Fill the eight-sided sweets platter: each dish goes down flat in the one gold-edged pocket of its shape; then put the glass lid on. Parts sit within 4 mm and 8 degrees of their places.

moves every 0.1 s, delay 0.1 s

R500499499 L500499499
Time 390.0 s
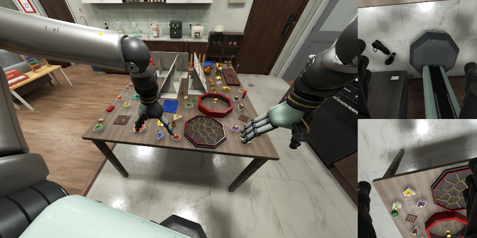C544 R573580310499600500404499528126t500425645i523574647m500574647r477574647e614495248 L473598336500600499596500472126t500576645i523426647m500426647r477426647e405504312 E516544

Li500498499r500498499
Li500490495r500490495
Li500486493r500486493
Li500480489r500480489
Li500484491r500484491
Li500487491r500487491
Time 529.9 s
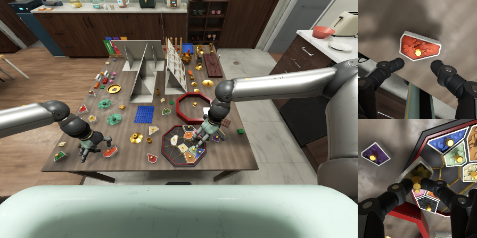C556 R536647326498600499411498454008t500485645i523589640m500511646r477581644e603547312 L394660311499600498582502557036t500528645i523398629m500474647r477398629e357550262 E500556

R476507510501541500500e472500514
R478515508501538500500e474509513
R487523504500524501500e484516507
R496526502500509501500
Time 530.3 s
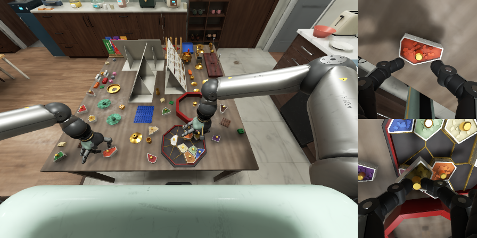C556 R525650330499600500401499513008t500485645i523589640m500511646r477581644e592549317 L394661310498600498582503557036t500528645i523398629m500474647r477398629e356551262 E500556

R502518500
hold
R501499499
hold
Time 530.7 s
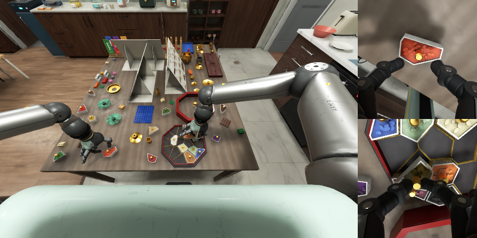C556 R524658331498600500402498521008t500485645i523589640m500511646r477581644e590553317 L394661310498600498582503557036t500528645i523398629m500474647r477398629e356551262 E500556

hold
hold
R502499499 L502499499
R503499499 L503499500
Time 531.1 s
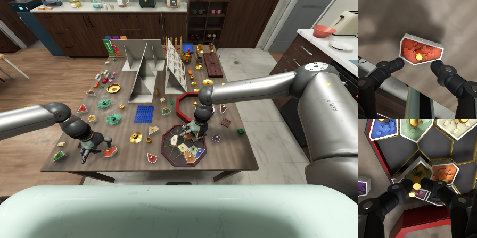C556 R524658331498600500402498521008t500485645i523589640m500511646r477581644e590553318 L394661310498600498582503557036t500528645i523398629m500474647r477398629e357551262 E500556

hold
hold
hold
R500502498501500500500
R500504497502500500500
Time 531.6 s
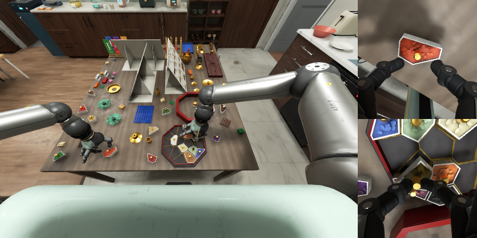C556 R525658331498600500402498521008t500485645i523589640m500511646r477581644e591553317 L394661310498600498582503557036t500528645i523398629m500474647r477398629e357551262 E500556

R500508497
R501511498
R501512499
R501511499
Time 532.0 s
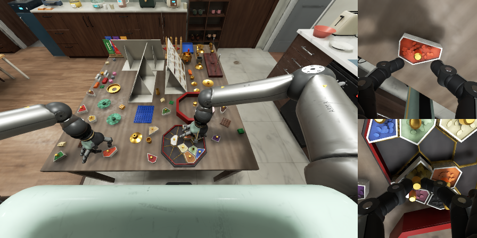C556 R524661330498600502402498521008t500485645i523589640m500511646r477581644e590555317 L394661310498600498582503557036t500528645i523398629m500474647r477398629e357551262 E500556

R501507498
R501504499
hold
R501500499
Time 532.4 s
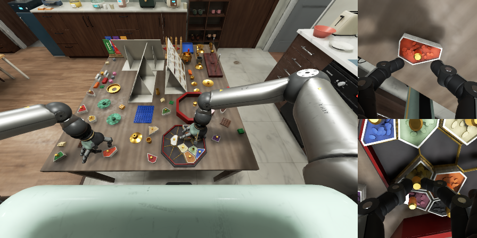C556 R524665330498600502402498521008t500485645i523589640m500511646r477581644e590558317 L394661310498600498582503557036t500528645i523398629m500474647r477398629e357551262 E500556

hold
hold
R501500499t500506498m500491497 L502507497501500500500t500497500m500504500
Rt500499500m500499500 L503514495t500495500m500505500
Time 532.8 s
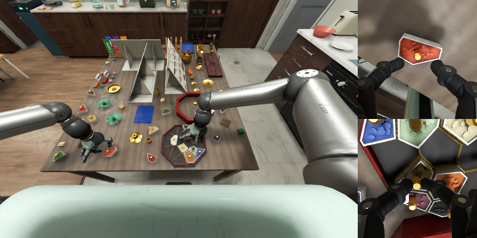C556 R524665330498600502402498521008t500485645i523589640m500511646r477581644e590558317 L394661310498600498582503557036t500528645i523398629m500474647r477398629e357551262 E500556

R501500499m500501500 L502516496m500505500
Rt500499500 L501514499t500495500m500505500
Rt500499500m500501500 L501509499t500495500m500505500
R501498499 L501505499t500495500m500505500
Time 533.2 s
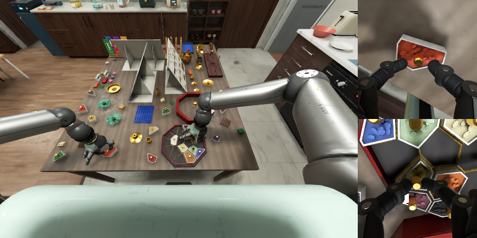C556 R524665330498600502402498521012t500483645i523589640m500513647r477581644e590558317 L395668309498600498582502558026t500523645i523398629m500479647r477398629e357553264 E500556

R501488499t500495500i500501499m500505500r500501499 Lt500495500m500505500
R502478501500498501500t500491500i500507495m500510500r500511493 Lt500495500m500505500
R510470509499489500500t500489500i500506496m500512500r500514492 Lt500495500m500505500
R519470518498478500500t500492500i500512491r500513492 Lt500495500m500505500
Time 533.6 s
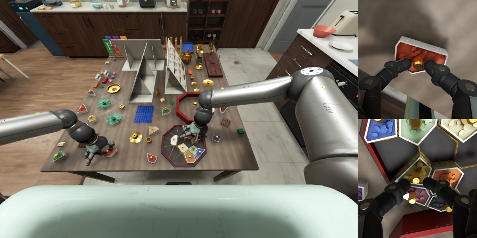C556 R525661331497600502402497520019t500480645i523589640m500517647r477582643e591555317 L395669309498600499582502557015t500518645i523398629m500485647r477398629e357553264 E500556

R527480529497467500500t500496500i500508494r500512491e508476496 Lt500498500m500505500
R533493536496460499500r500506495e503482499 Lt500498499m500505498
R535499539496457499500i500504496r500509492e497487501 Lt500494497i500503502m500512495r500502502
R537500539496456498500e490488504 L501497499t500489495i500505504m500517491r500505504e500499501
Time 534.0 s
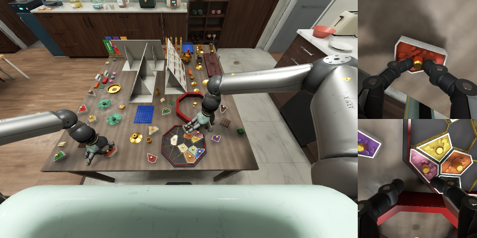C556 R535653342498600497403497476035t500473645i523599632m500526647r477595635e595546316 L395670309498600499582502558011t500516645i523398629m500487648r477398629e357553265 E500556

R536499538497456497500i500504496r500506495e485487506 L501485499t500488495i500506505m500517492r500506505
R535499538498456497500i500503498r500503498e482491507 L501471499t500488495i500506505m500517492r500506505
R536500537498456497500r500504496e482501507 L503453499i500506505r500506505
R535499538498456497500i500504496r500502498e483507507 L509443502500498500500i500507505r500507505
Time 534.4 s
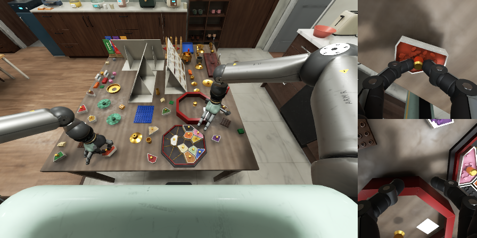C556 R550652359505600492438497422035t500473645i523599632m500526647r477601631e590541317 L395663309498600499582502557009t500515644i523403634m500489646r477403633e357551262 E500556

R535500537499456496500e485511506 L530459508500492501500i500507504r500507504
R535500537500456496500i500502498e488510505 L551480515500487501500i500507504r500507504
R536500538500455496500e491512504 L563492520499484500500i500507504r500507504
R536501538501456496500e494513503 L565497520499483500500i500506503r500506504
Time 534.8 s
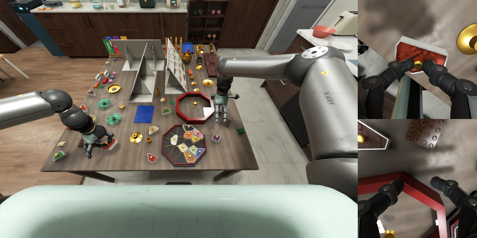C556 R566652376513599497499497400036t500473645i523602629m500526647r477603629e585544320 L407647314498600500575502566008t500515644i523412639m500489646r477411639e359547269 E500556

R535504535501457496500e496520501 L564500519500483500500i500505503r500506503
R532506532502459497500e497519501 L564499519500483499500i500505503r500506503
R521516520502473498500e494523501 L564498518500483499500r500506503
R509523508502488499500e491526501 L564498519501483500500i500505503e555492548
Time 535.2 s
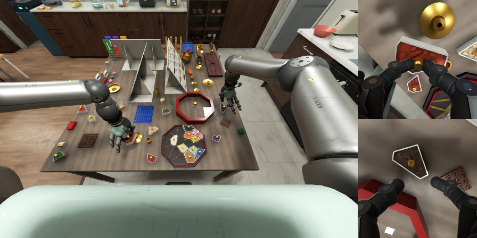C556 R580654392517598508558497419036t500473645i523603629m500526647r477603629e583551320 L434646322498600498556503583008t500515644i523417642m500489646r477418643e375545295 E500556

R502519500e492520501 L563500518500484500500e557494542
Re495509501 L563498520500484500500e557500535
L563498519500483499500e558504530
R499499497500500500500 L563499519501483499500e560497525
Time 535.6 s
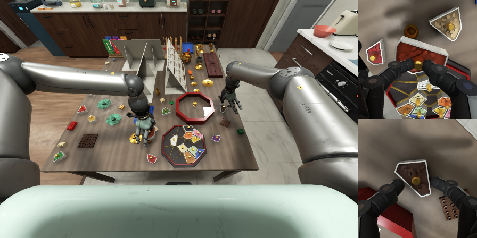C556 R583661395516598511567497425036t500473645i523603629m500526647r477603629e581558319 L461647330498600497534503594008t500515644i523422645m500489646r477422645e399544313 E500556

L563499519501483500500e562497521
L562500519500484500500e562506515
L558508517500485499500e557512510
L547520514501487500500
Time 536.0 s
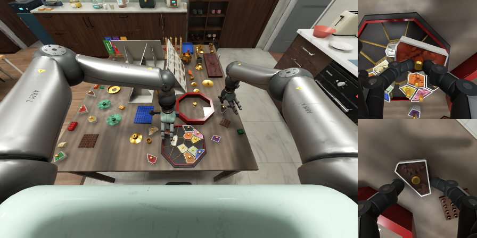C556 R583662395516598511567497425036t500473645i523603629m500526647r477603629e581558320 L489647339499600497510503599008t500515644i523422645m500489646r477422645e425544322 E500556

L527526508501492500500
L508529502
L498518500
L497506499
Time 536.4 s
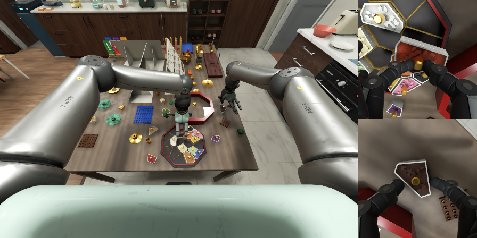C556 R582662395516598511567497425036t500473645i523603629m500526647r477603629e580558319 L502658343499600497497503600008t500515644i523422645m500489646r477422645e440552323 E500556

hold
hold
hold
hold
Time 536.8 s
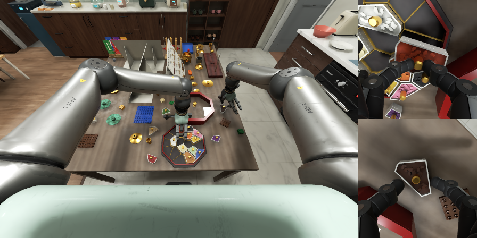C556 R583662395516598511567497425036t500473645i523603629m500526647r477603629e581558320 L502660343499600497497503600008t500515644i523422645m500489646r477422645e441554323 E500556

R498498497 L497499499
hold
R499498497 L498499498
hold
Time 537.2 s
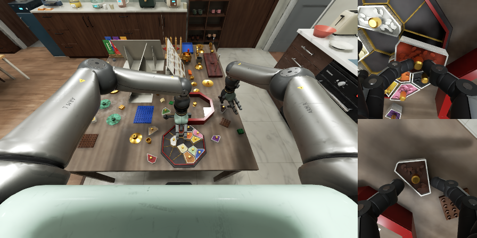C556 R582662394516598511567497425036t500473645i523603629m500526647r477603629e581558319 L501660343499600497497503600008t500515644i523422645m500489646r477422645e440553323 E500556

L499499499
R499498498
L499500499500500499500
L498502499499499498500
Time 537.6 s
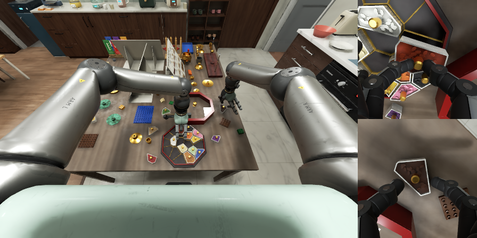C556 R582662394516598511567497425036t500473645i523603629m500526647r477603629e581558319 L501660343499600497497503600008t500515644i523422645m500489646r477422645e440554323 E500556

L498506499
L499510499499499499500
L500511499
L499511499
